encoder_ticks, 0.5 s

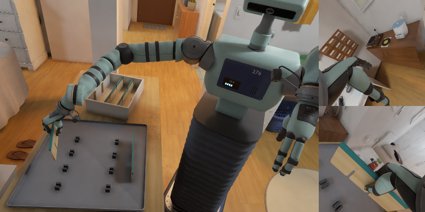R joints 44 74 -53 69 69 -64 84, 529 -589 130, 0 0 -100, 66 -75 1, 0, tips 13 31 104, 18 43 106, 3 45 105. L joints 110 61 -76 105 112 -98 100, 498 117 443, 0 0 -100, -100 0 0, 81, tips 13 10 103, 18 -89 104, 3 -90 105. Torso joints 330. Base. Camera 892 -13 749, -75 -30 -59, -45 88 12
2551,2895,1445,2830,2835,1322,3002,0,13,31,104,18,43,106,3,45,105,3297,2741,1186,3243,3321,930,3185,81,13,10,103,18,-89,104,3,-90,105,330,0,0,2048

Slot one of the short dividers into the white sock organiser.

2320,3224,1468,3135,2903,1604,2856,0,15,44,99,17,34,102,4,41,103,3295,2741,1187,3240,3320,931,3182,81,13,10,103,18,-89,104,3,-90,105,329,0,0,2048
